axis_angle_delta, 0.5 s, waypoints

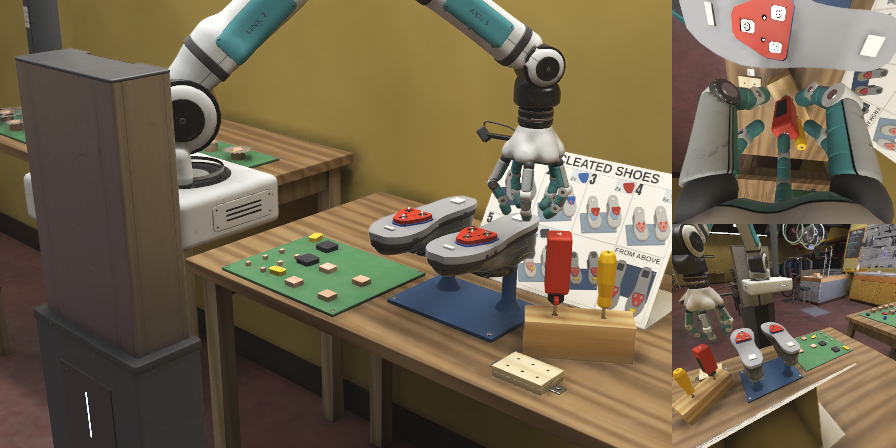R 544 -341 256, -1 0 -100, 69 -73 -1, 56, tips 0 -39 146, 33 -11 146, 20 28 145, -20 28 145, -33 -11 146. Base. Camera -800 -1197 809, 66 66 -35, 70 -71 -2

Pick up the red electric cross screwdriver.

position: 1.4 -6.0 -1.1; rotation: -0.06 -0.02 -1.00 9.0; gripper: 6.2; thumb: 0.0 0.0 0.0; index: 0.4 -0.1 0.1; middle: 0.3 0.4 0.1; ring: -0.3 0.4 0.1; little: -0.4 -0.2 0.1
base: 0.0 0.0 0.0
